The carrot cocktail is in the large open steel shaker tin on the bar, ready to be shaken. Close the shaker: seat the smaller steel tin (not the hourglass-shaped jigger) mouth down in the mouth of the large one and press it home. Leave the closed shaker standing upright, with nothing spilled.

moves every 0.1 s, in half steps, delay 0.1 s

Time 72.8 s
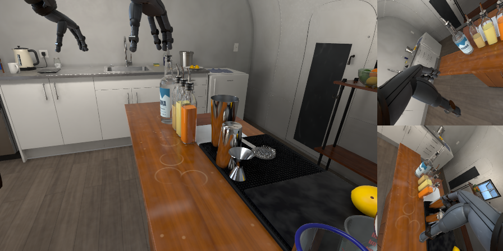C522 R476499367499600500543500590080t513490603i518589604m503590605r489590602e412412311 L403503431501600500457501410080t513510603i518411604m503411605r489410602e329417384

hold
R506502498502504502500
R516508495506510504500
R527514492510518505500
R537516491513524507500
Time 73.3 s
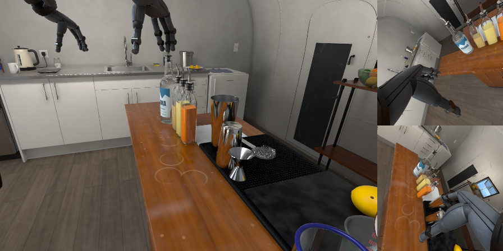C522 R479501366497600505550497587080t513490603i518589604m503590605r489590602e414413312 L403504431501600500457501410080t513510603i518411604m503411605r489410602e329417384

R543520489515528507500
R547522488517530509500
R549524488519532509500
R549526490519532509500
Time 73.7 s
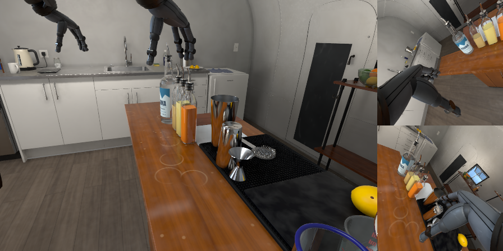C522 R488505364493598516566492575080t513490603i518589604m503590605r489590602e418416315 L403504431501600500457501410080t513510603i518411604m503411605r489410602e329417384

R547526490519532509500
R548526492519532509500
R546526492517532509500
R546528494517532509500
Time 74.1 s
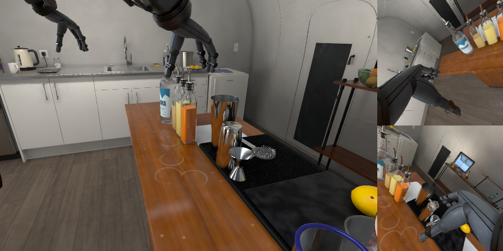C522 R500511363492594533584489552080t513490603i518589604m503590605r489590602e427423318 L403504431501600500457501410080t513510603i518411604m503411605r489410602e329417384

R546530496519532509500
R544530497519532509500
R544532499517532509500
R542534501517532509500
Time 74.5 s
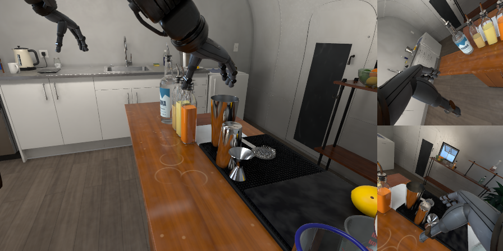C522 R510518363496588547595490529080t513490603i518589604m503590605r489590602e434429320 L403504431501600500457501410080t513510603i518411604m503411605r489410602e329417384

R540534503519532509500
R539534507519532509500
R535538509517532509500
R531540514517532509500
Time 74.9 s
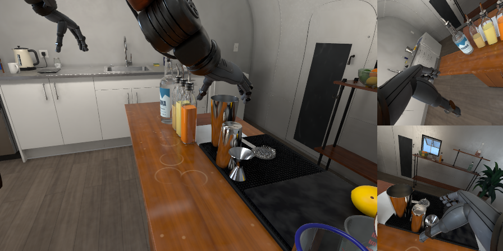C522 R519526364502581559600494504080t513490603i518589604m503590605r489590602e440437323 L403504431501600500457501410080t513510603i518411604m503411605r489410602e329417384

R527540518517530507500
R522538520514526505500
R516532523510518503500
R510526519
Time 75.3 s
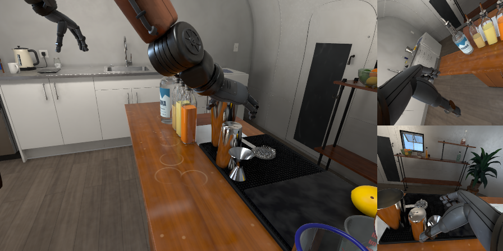C522 R524534369510575566599500485080t513490603i518589604m503590605r489590602e444445330 L403504431501600500457501410080t513510603i518411604m503411605r489410602e329417384

R505518516
R503510508500500500500
R500504504
hold
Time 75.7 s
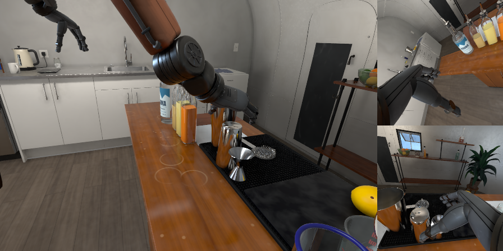C522 R525537371511574566599500484080t513490603i518589604m503590605r489590602e445448332 L403504431501600500457501410080t513510603i518411604m503411605r489410602e329417384

hold
R500498500
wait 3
R500498500
hold
hold
R500502500t500501500i500499500m500499500r500499500
R503516510t500506502i500497501m500498500r500496500
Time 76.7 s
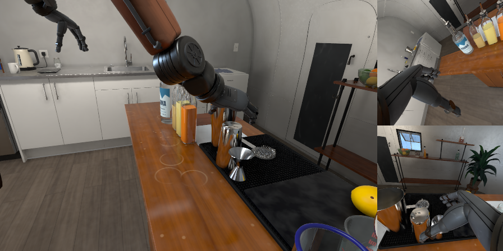C522 R525537371511574566599500484080t513490603i518589604m503590605r489590602e445448332 L403504431501600500457501410080t513510603i518411604m503411605r489410602e329417384

R508534523t501527504i499486504m500491501
R513552537t500502501i500498501m500496500
R514560545
R509554543502500500500
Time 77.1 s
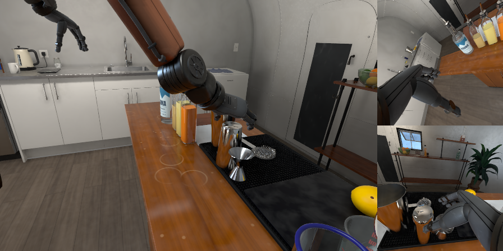C522 R527546377511575566599500484068t513502606i517581607m503584606r490586602e448458339 L403504431501600500457501410080t513510603i518411604m503411605r489410602e329417384

R505538534i500502499m500501500
R502524522 L498498498
R501514514
hold
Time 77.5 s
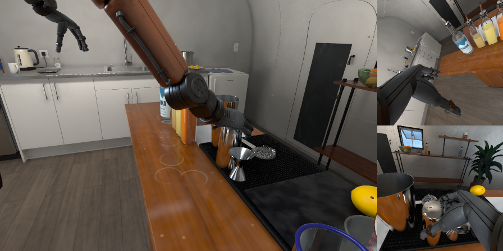C522 R528554384511574567599500484078t512494605i518585605m503585605r490586602e449465343 L403503431501600500457501410080t513510603i518411604m503411605r489410602e329417384

R500502500
hold
hold
Rt500505500i500494500m500495500r500495500
hold
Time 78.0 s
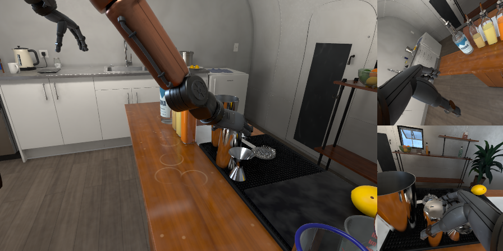C522 R529554384511574566599500484078t512494605i518585605m503585605r490586602e449466343 L403503431501600500457501410080t513510603i518411604m503411605r489410602e329417384

Rr500495500
Rt500504500i500495500m500495500r500495500
Rt500504500i500495500m500495500r500495500
Rt500504500i500495500m500495500r500495500
Rt500504500i500501500m500495500r500495500
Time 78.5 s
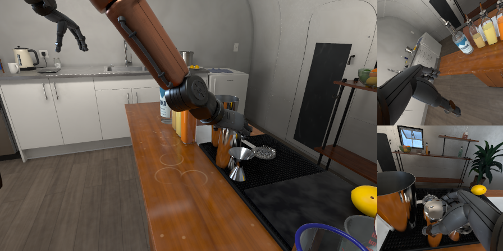C522 R529554384511574566599500484062t513501605i517576605m503577605r490577602e449465343 L403503431501600500457501410080t513510603i518411604m503411605r489410602e329417384

Rt500504500m500495500r500495500
Rt500504500m500499500r500495500
Rt500500499i500499500
Rt500507500i500495500m500498499
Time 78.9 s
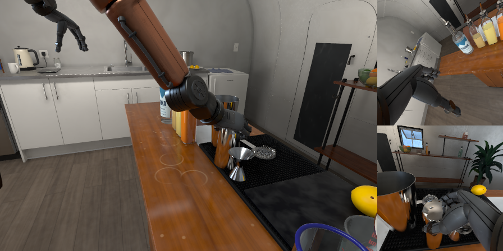C522 R529554384511574566599500484059t513504605i517577605m503574606r490572602e449465343 L403503431501600500457501410080t513510603i518411604m503411605r489410602e329417384

Rt500514500i500491500m500495499
R498496500t501519499i500489500m500494499
R494486500i500491500m500494500r500497500
R488470501498500500500t501519498i500489500m500491499r500496500
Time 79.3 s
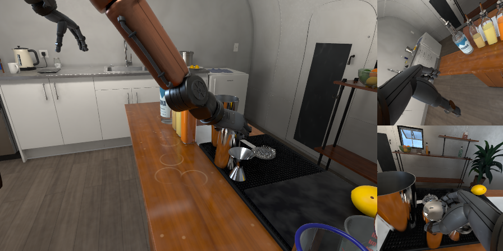C522 R528554384511574566599500484055t513506605i518573605m503574605r490571602e449465343 L403504431501600500457501410080t513510603i518411604m503411605r489410602e329417384

R480452502e486450495
R474434500498500500500
R472418496
R471404492498500502500
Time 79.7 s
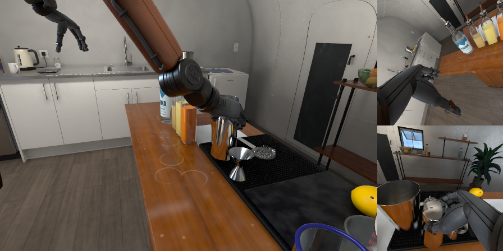C522 R524542384511575565599500484054t513506605i518573606m503573605r489570602e444451342 L403504431501600500457501410080t513510603i518411604m503411605r489410602e329417384

R475400488496500502500
R479398488496500500500
R485398491
R494400500
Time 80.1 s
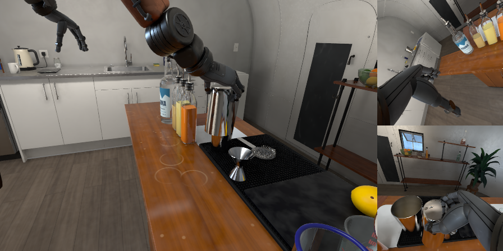C522 R519524382511576564599500484054t513506605i518573606m503573605r489570602e437437337 L403503431501600500457501410080t513510603i518411604m503411605r489410602e329417384

R506414528
R518436555
R524466576
R527490584
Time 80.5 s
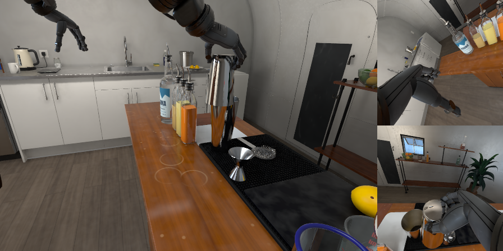C522 R521504390510577564599500484054t513506605i518573606m503573605r489569602e435432332 L403503431501600500457501410080t513510603i518411604m503411605r489410602e329417384

R522498577t499519498m501492499e519540541
R516498555e513532533
R509496535e510522521
R506496520e507512512
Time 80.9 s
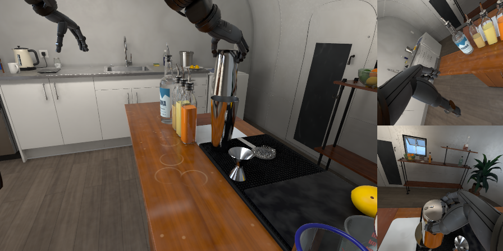C522 R526504405510577563599500484054t512506605i518572606m503573605r489570602e438439339 L403504431501600500457501410080t513510603i518411604m503411605r489410602e329417384

R503498508e502506506
Re500502502
hold
hold
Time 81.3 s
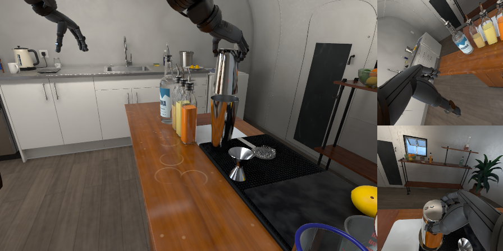C522 R526504407510577564599500484054t512506605i518572606m503573605r489570602e438440340 L403503431501600500457501410080t513510603i518411604m503411605r489410602e329417384

hold
hold
R498506500
R498516502
R498528502t501519498i499490499r501497499
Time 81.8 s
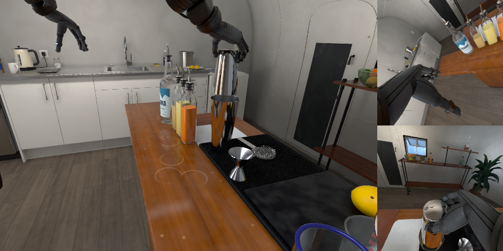C522 R526506407510577564599500484054t512506605i518572606m503573605r489570602e438441341 L403503431501600500457501410080t513510603i518411604m503411605r489410602e329417384

R500540500
R500556500
R498568500
R498560500
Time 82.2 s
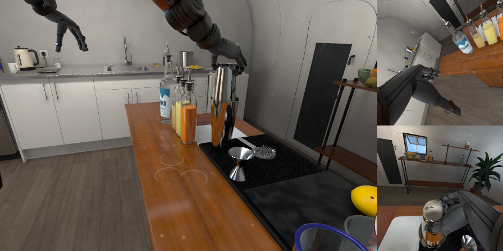C522 R526518407510577564599500484054t512506605i517572605m503573605r490569602e439446346 L403503431501600500457501410080t513510603i518411604m503411605r489410602e329417384

R498548500
R498538498
R498528498
R500514500
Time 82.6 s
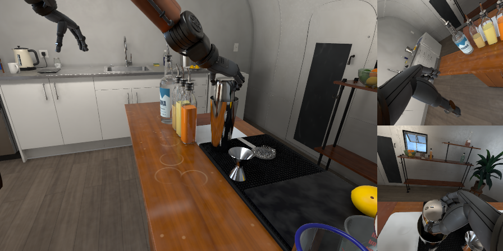C522 R526527407510576564599500484054t512506605i517572605m504573605r490569602e440451351 L403504431501600500457501410080t513510603i518411604m503411605r489410602e329417384

hold
R498500498
Rt502520498i499491500r500497500
hold
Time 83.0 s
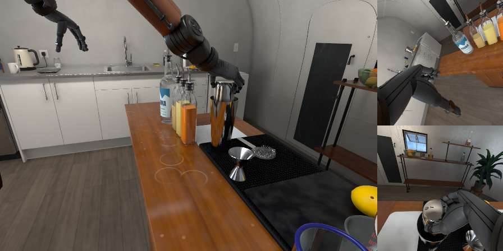C522 R526527407510576564599500484054t512506605i518572605m504573605r490569602e440451351 L403503431501600500457501410080t513510603i518411604m503411605r489410602e329417384

Rt502525496i499488499m500491499
R498504500t503538490i499479497m500487498r500494500
R498510500t504545486i499475496m500484497r500493500
R496518498t504545485i500473495m501482497
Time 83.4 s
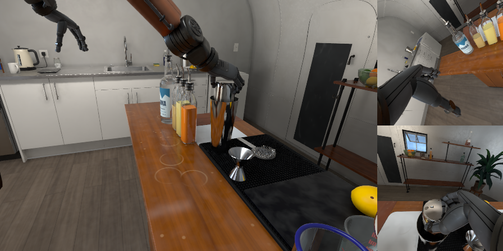C522 R526528407511576564599500484053t514507605i517572605m503573605r489569602e440451352 L403503431501600500457501410080t513510603i518411604m503411605r489410602e329417384

R494526498
R496534500t501545485r501493499
R496540500
R496538500t501545484m499483497
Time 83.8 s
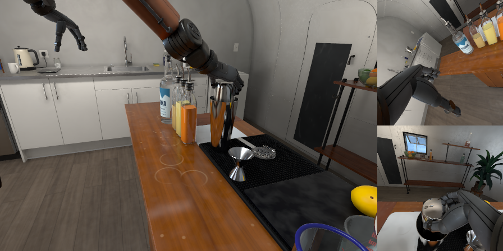C522 R526529406512575565599498484052t517508605i519573605m505573605r490568602e439453353 L402503430501600500457501410080t513510603i518411604m503411605r489410602e329417384

hold
hold
R496518502t499540488i497476496m499485497r500495500
R498500504t498536490i497478497m499486498
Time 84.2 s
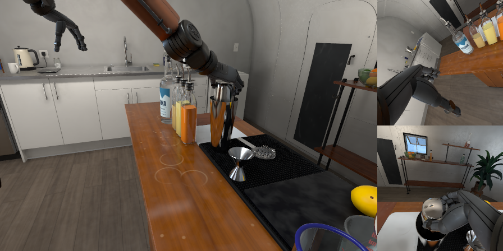C522 R526529406512576564599498484052t518508605i519573605m504573605r490568602e439452353 L402503430501600500457501410080t513510603i518411604m503411605r489410602e329417384

R500494504t498533492i498480498m500487498
R498490502t499531493i499481498m500488498r500496500
R498490500t500530494i499482498
R498490502t501529494i499483498
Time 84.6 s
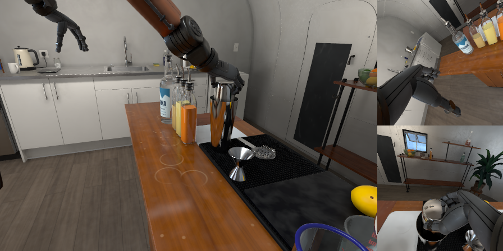C522 R526528407510577563599500484053t515507605i518573605m503573605r489568602e439451352 L403504431501600500457501410080t513510603i518411604m503411605r489410602e329417384

R500490500t502528495i499484499m501489499
hold
Rt502527495i499485499m501490499
R498494498
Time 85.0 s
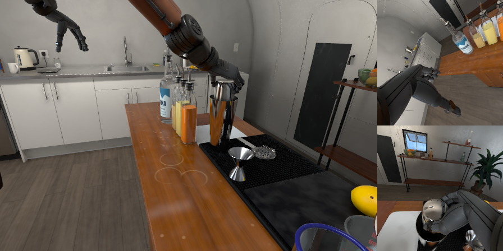C522 R526527407510577563599500484053t515507605i518573605m503573606r489568602e440451351 L403503431501600500457501410080t513510603i518411604m503411605r489410602e329417384

hold
Rt501521498i500489500m500492499r500497500
R498500500t500507500i500496500m500497500r500499500
R498502498t500499500i500501500m500501500r500501500
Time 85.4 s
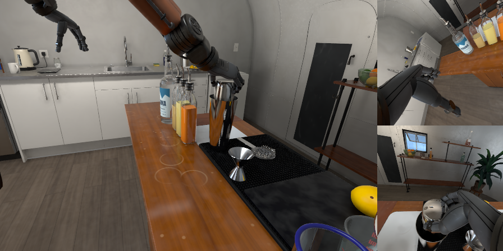C522 R526527407510577563599500484054t515506605i518573606m502573606r489568602e440451351 L403504431501600500457501410080t513510603i518411604m503411605r489410602e329417384

R498502498t500497500i500503500m500503500r500504500
Rt501496500i500505500m500506500r500506500
R498500498t499484498i500514499m501516499r500519500
R500498498t498481496r501519500
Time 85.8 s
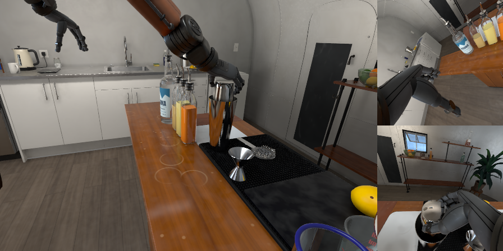C522 R526527407510576564599500484063t516501605i518577606m503577606r489573603e439451351 L403503431501600500457501410080t513510603i518411604m503411605r489410602e329417384

R500490498t497487497i500509498
R498478494t498497499i500503499m500503500
R497460484t499502501
R496444474t500503501
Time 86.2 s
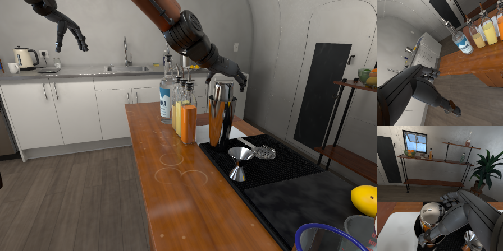C522 R526523406510577564599500484080t513487602i518589604m503590605r490590603e439447348 L403504431501600500457501410080t513510603i518411604m503411605r489410602e329417384

R493430456t500502501
R490424443
R489430437
R489446439
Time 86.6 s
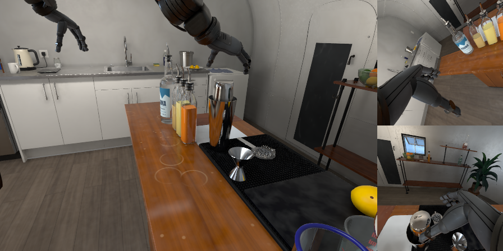C522 R525509396511576564599500484080t513489603i518589604m503590605r490590603e437438338 L403503431501600500457501410080t513510603i518411604m503411605r489410602e329417384

R491466457
R494482474
R497494490
hold
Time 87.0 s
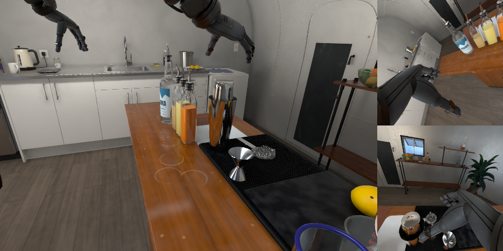C522 R523502388510577564599500484080t513489603i518589604m503590605r490590603e435432327 L403503431501600500457501410080t513510603i518411604m503411605r489410602e329417384

hold
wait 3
R500500498
hold
hold
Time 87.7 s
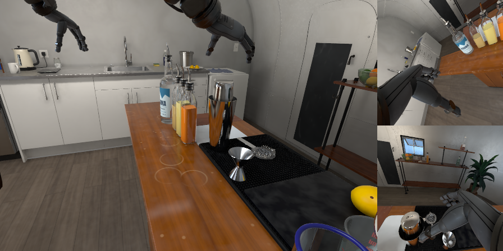C522 R523503388510577564599500484080t513489603i518589604m503590605r490590603e435432326 L403503431501600500457501410080t513510603i518411604m503411605r489410602e329417384

hold
hold
hold
hold
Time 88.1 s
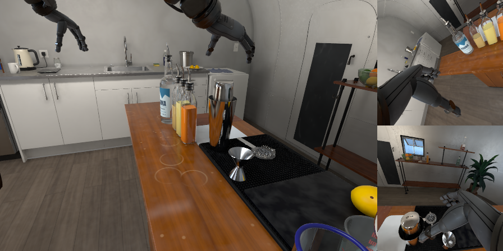C522 R523503388510577564599500484080t513489603i518589604m503590605r490590603e435432326 L403503431501600500457501410080t513510603i518411604m503411605r489410602e329417384

hold
hold
hold
hold
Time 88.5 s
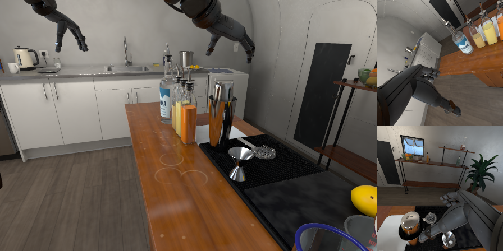C522 R523503388510577564599500484080t513489603i518589604m503590605r490590603e435432326 L403503431501600500457501410080t513510603i518411604m503411605r489410602e329417384

done
